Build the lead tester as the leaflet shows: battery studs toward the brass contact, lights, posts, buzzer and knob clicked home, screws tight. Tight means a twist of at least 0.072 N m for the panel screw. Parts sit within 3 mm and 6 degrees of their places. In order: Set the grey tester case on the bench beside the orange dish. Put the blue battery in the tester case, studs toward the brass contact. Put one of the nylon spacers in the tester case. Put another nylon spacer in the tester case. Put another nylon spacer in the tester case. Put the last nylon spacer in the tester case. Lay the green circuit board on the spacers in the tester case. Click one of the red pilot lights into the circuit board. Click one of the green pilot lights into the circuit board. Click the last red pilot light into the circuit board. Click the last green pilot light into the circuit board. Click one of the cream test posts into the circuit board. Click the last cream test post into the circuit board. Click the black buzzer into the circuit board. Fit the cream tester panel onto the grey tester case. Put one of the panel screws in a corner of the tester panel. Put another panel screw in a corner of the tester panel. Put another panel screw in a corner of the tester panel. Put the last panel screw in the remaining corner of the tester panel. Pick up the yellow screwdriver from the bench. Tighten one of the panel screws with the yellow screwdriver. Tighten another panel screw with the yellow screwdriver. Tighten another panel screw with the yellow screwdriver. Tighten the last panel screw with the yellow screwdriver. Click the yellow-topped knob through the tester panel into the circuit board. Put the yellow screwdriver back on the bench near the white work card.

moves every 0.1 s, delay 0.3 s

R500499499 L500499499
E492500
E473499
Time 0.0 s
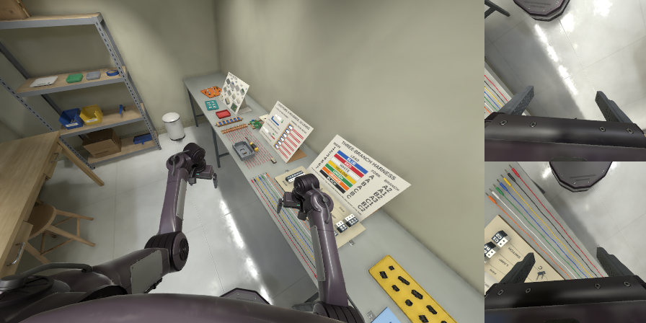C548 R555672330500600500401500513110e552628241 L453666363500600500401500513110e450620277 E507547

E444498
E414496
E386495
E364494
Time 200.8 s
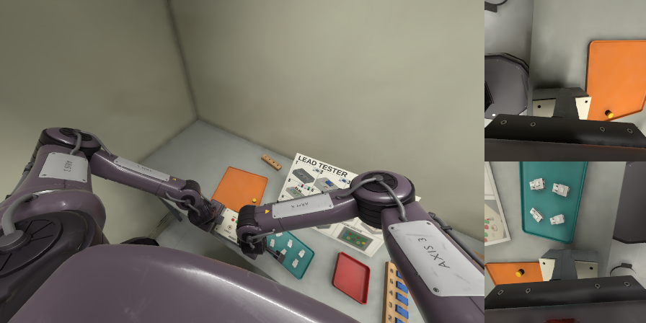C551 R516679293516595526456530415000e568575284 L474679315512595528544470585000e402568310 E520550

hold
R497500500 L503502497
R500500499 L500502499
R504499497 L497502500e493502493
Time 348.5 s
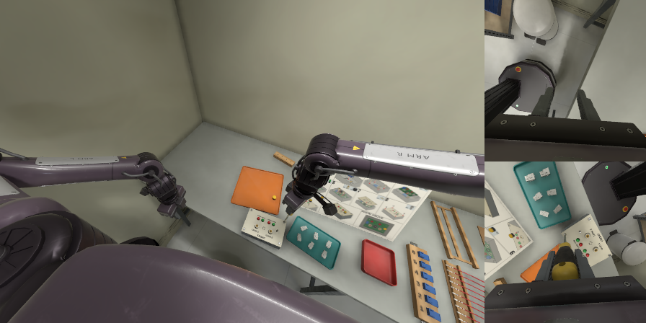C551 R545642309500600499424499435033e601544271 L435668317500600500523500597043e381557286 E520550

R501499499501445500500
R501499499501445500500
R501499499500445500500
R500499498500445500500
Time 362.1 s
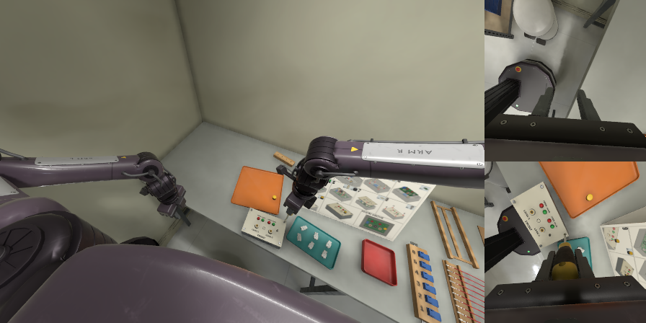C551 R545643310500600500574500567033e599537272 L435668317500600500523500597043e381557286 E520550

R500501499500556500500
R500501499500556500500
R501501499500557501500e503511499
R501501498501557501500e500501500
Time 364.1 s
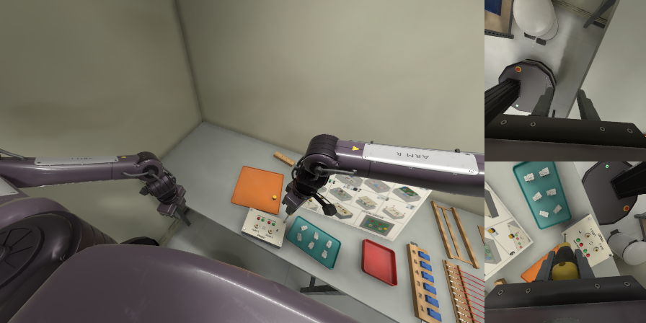C551 R546643309500600499422500437033e602545272 L435668317500600500523500597043e381557286 E520550

R500499498501446500500
R501499499501445500500e493486502
R501499499500445500500
R501499499500445500500
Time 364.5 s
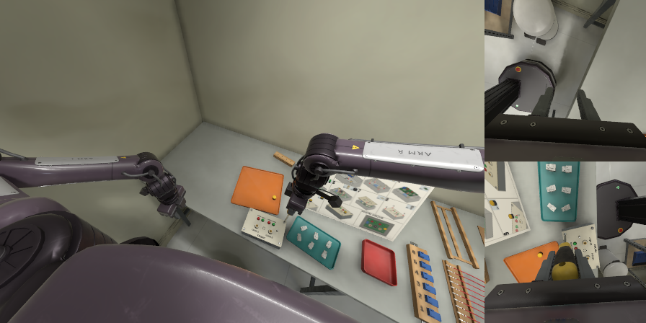C551 R546642309501600499459500409033e600542272 L435668317500600500523500597043e381557286 E520550

R501499499501445500500e493486501
R501499499501445500500
R500499498500444500500
R500499498500444500500e491486501
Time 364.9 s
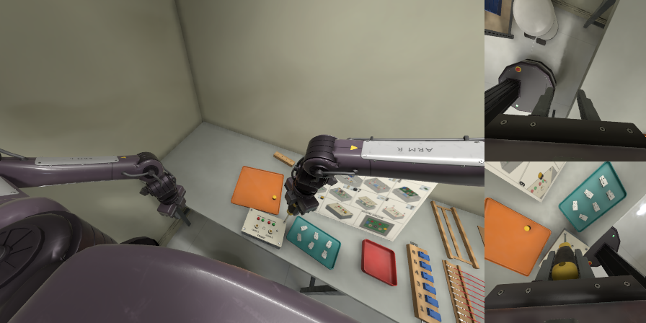C551 R546642309501600500551500414033e597534272 L435668317500600500523500597043e381557286 E520550

R501499499500445500500
R501499499500445500500
R500499499501445501500e496495500
R500499499501445501500e502501499
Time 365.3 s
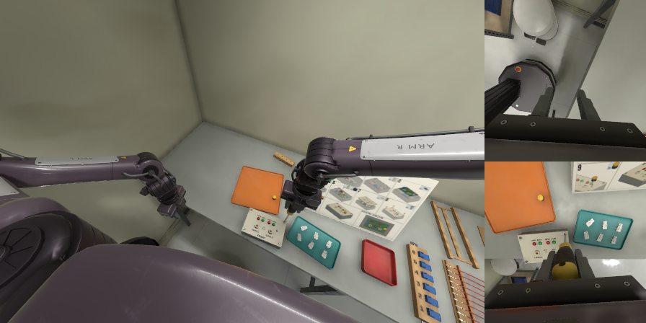C551 R546642309501600501596499473033e594529273 L435668317500600500523500597043e381557286 E520550

R501499498500444500500e501501500
R501499498500444500500e501503501
R500499499500445500500e499501501
R500500499500445500500e500502501
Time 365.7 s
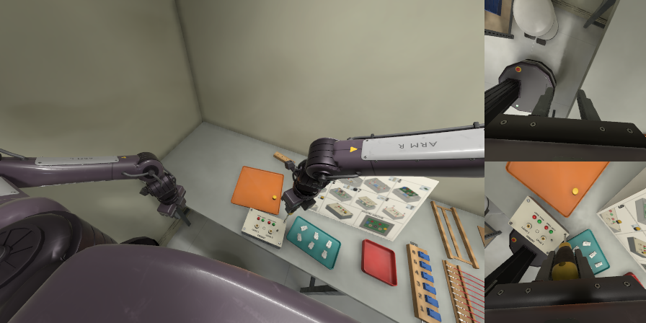C551 R546642310500600501584500554033e593526272 L435668317500600500523500597043e381557286 E520550

R500499498501444500500e500503501
R501499498501445500500e500499500
R501499498500445500500
R501500498500448500500
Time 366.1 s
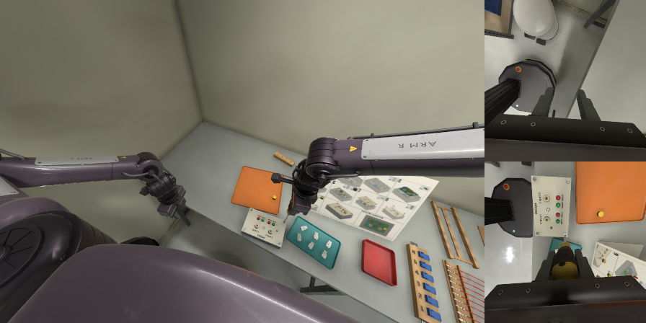C551 R545642309499600500514500599033e593527272 L435668317500600500523500597043e381557286 E520550

R500503499500468500500
R500506499500493500500
R501504499500520500500
R501501499500541501500
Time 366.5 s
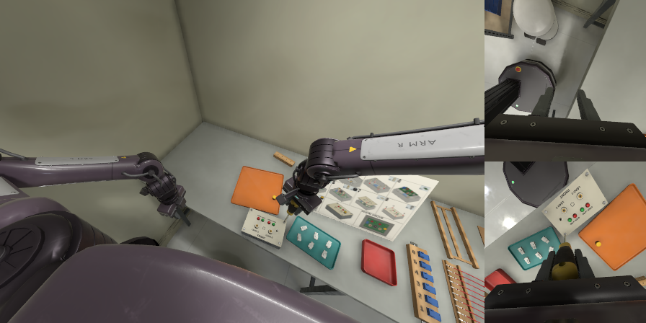C551 R545642309499600500440499580033e591524273 L435668317500600500523500597043e381557286 E520550

R501501499500550501500
R501501499500552501500
R501501499500552500500
R500501499500552500500
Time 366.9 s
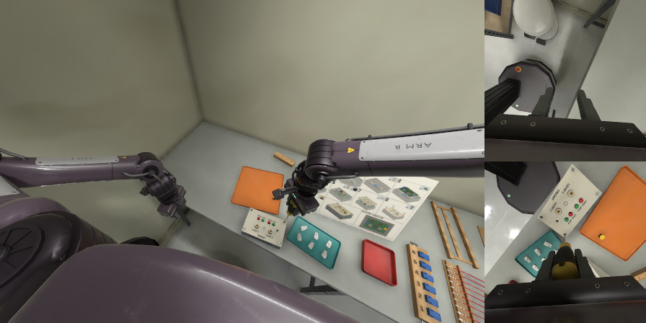C551 R546643310499600500474500596033e592527273 L435668317500600500523500597043e381557286 E520550

R501501499500552500500
R501501498500552500500e505512500
R501501498501552501500
R501501498501552500500
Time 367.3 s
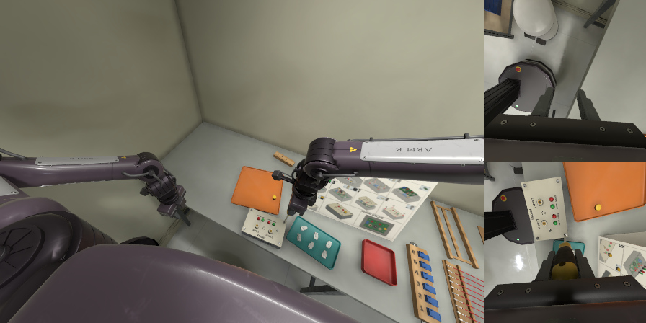C551 R545643310500600500550500587033e597534273 L435668317500600500523500597043e381557286 E520550

R500501499500552500500
R501501499500552501500e502508500
R501501499500552501500
R501501499500548500500
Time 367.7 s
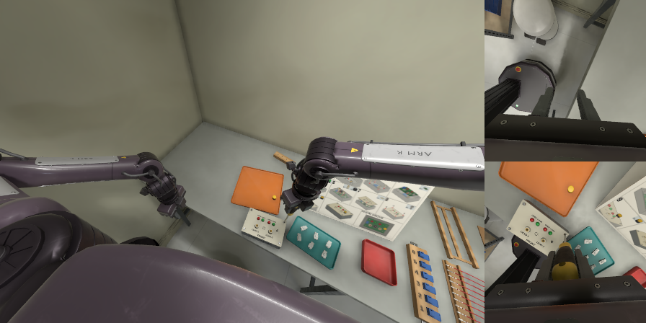C551 R545643310501600501596499526033e599539272 L435668317500600500523500597043e381557286 E520550

R500501499500530500500
hold
hold
hold
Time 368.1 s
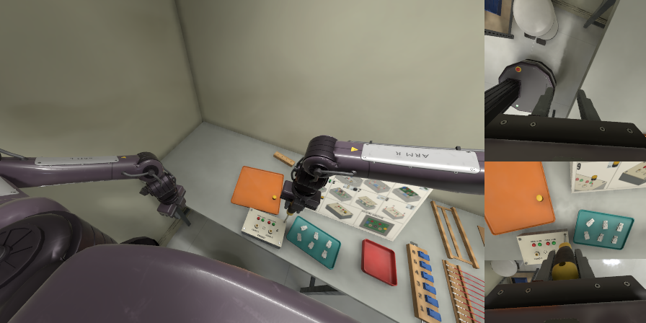C551 R546643310501600500590499457033e601543272 L435668317500600500523500597043e381557286 E520550

R501501498501514501500
R501501498501527501500e502505499
R501501499500531500500
R500501499500532500500
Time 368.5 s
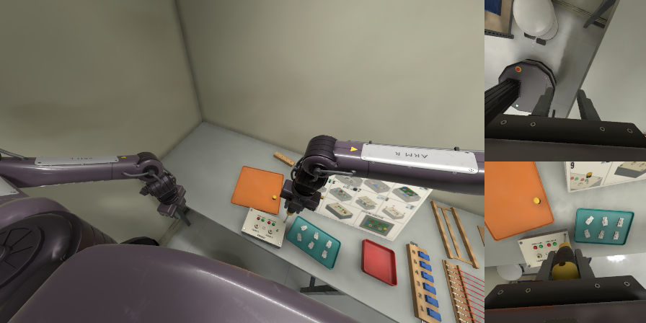C551 R546643310501600500587499451033e601544272 L435668317500600500523500597043e381557286 E520550

R500501499500532500500e502506500
R501501499500532501500e498498501
R501501499500532501500
R500501498501532500500e500503500
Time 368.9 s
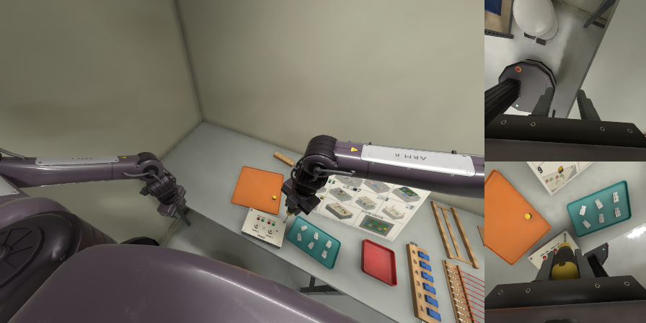C551 R546644309501600500556499417033e601546272 L435668317500600500523500597043e381557286 E520550

R500501498501532500500
R501501499500531501500e498499501
R501501499500524501500
R501499499500499500500
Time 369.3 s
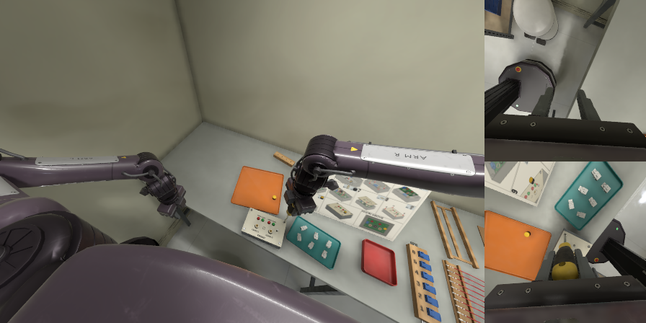C551 R545643309501600500512500401033e601546272 L435668317500600500523500597043e381557286 E520550

hold
hold
hold
hold
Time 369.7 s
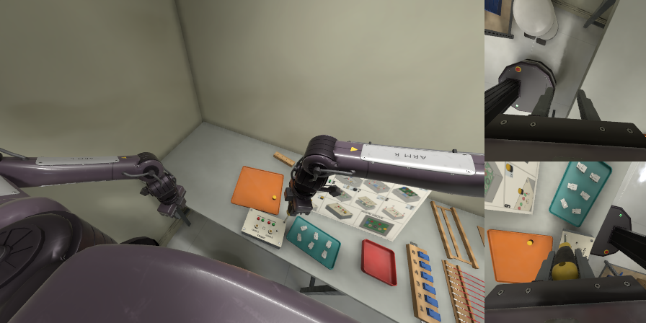C551 R546644309501600499496499400033e601545272 L435668317500600500523500597043e381557286 E520550

R500499498501497500500
R501499498501496500500
R501499498500501500500
R501498499500505500500
R500498499500501500500
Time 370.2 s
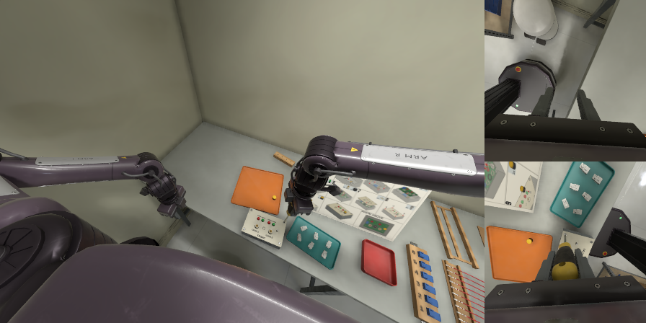C551 R545644309501600500499500400033e601545272 L435668317500600500523500597043e381557286 E520550

R501498498500496500500
R501498498501499500500
R500498499501504500500
R500498499500501500500
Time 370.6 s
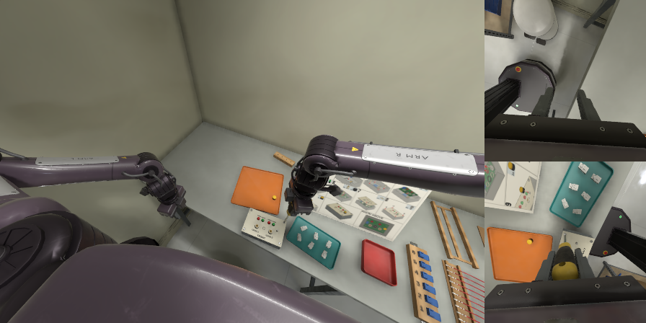C551 R546643309501600500497500400033e601545272 L435668317500600500523500597043e381557286 E520550

R501498498500495500500
R501496498500497500500
R500495499500502500500
R500496499
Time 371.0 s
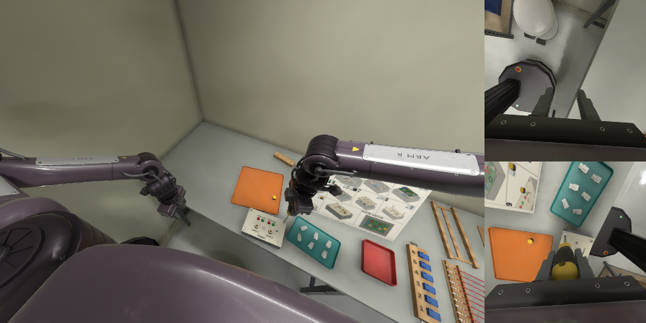C551 R546643309501600500498500400033e602545272 L435668317500600500523500597043e381557286 E520550

hold
hold
hold
R501495499
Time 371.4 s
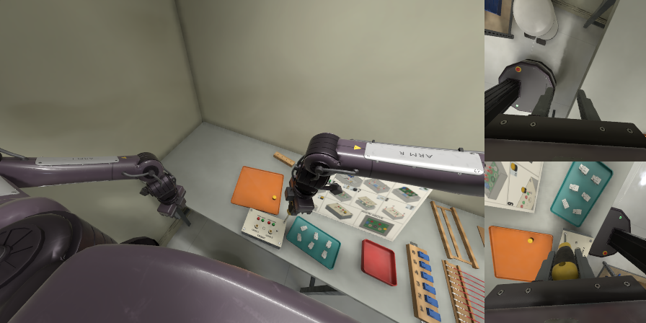C551 R545641309501600500497500400033e602544271 L435668317500600500523500597043e381557286 E520550

R501490498500498500500e499490499
R500489496500487500500e497483499
R498492493500474500500e497484499
R497495491500460500500e497485499
R498498490500450500500e495487500
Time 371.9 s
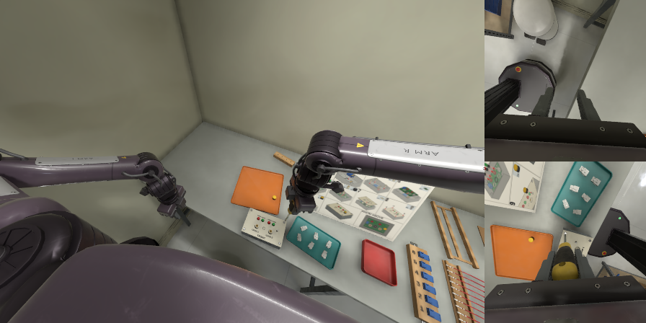C551 R546639309501600500502500400033e602542271 L435668317500600500523500597043e381557286 E520550

R497499489500445500500e499493499
R497499489500443501500
R497498489500444500500
R497498488500444500500
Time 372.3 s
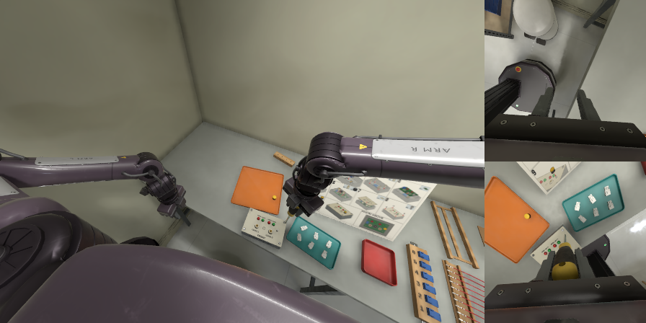C551 R544637306501600500562500422033e600535271 L435668317500600500523500597043e381557286 E520550

R496499488500443500500e494487500
R496499489500443500500e492485500
R497499489500443500500e492486500
R498499489500444500500e493487499
